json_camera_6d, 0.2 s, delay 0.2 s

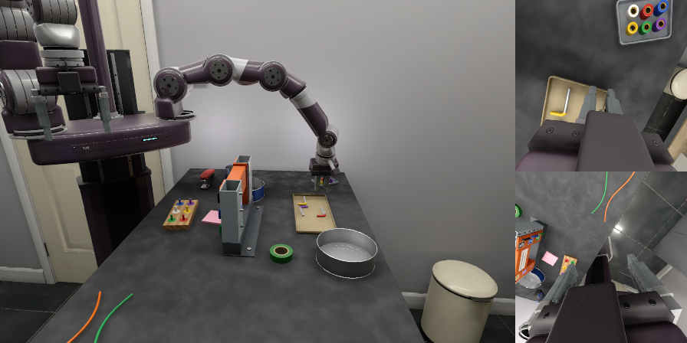R -363 -83 608, 1 94 34, -82 20 -53, 94. L 240 62 1141, 1 82 57, 100 -3 4, 20. Base. Camera 501, -1 -94 -35
{"right": {"position": [-0.363, -0.083, 0.608], "rotation": [0.565, 0.280, -0.776, -0.825, 0.201, -0.529], "gripper": 0.094}, "left": {"position": [0.240, 0.062, 1.141], "rotation": [-0.048, -0.574, 0.818, 0.999, -0.032, 0.036], "gripper": 0.020}, "base": [0.000, 0.000, 0.000]}

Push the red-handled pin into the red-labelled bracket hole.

{"right": {"position": [-0.365, -0.079, 0.602], "rotation": [0.565, 0.283, -0.775, -0.825, 0.205, -0.527], "gripper": 0.094}, "left": {"position": [0.239, 0.062, 1.135], "rotation": [-0.048, -0.580, 0.813, 0.999, -0.033, 0.035], "gripper": 0.020}, "base": [0.062, -0.057, 0.003]}
